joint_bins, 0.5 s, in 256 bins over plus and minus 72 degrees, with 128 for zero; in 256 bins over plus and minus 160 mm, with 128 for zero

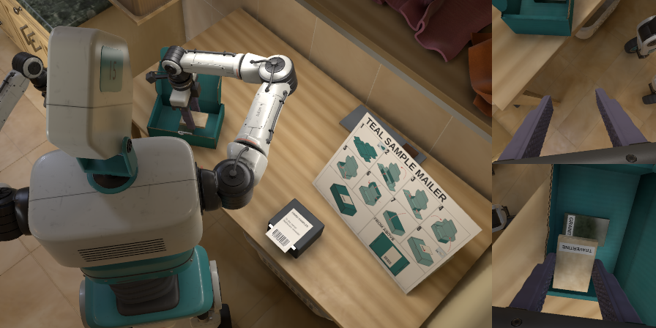R joints 93 33 -107 95 91 -82 -9, 464 -178 95, -5 -12 -99, 94 -34 -1, 52. L joints 54 35 -48 89 80 -93 -54, 495 128 122, -5 -42 -91, -99 12 0, 62. Torso joints 396. Base. Camera -463 -167 1430, 48 -10 -87, -16 -99 2

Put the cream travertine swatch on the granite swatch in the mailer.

116 114 125 108 123 138 125 91 127 128 128 128 128 129 128 123 131 128 128 128
